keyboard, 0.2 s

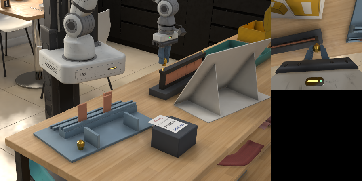R 141 569 1626, -1 100 0, -70 -1 -71, 24. Base. Camera 732, 2 40 92, 100 -4 0

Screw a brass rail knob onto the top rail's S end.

> f7 x24
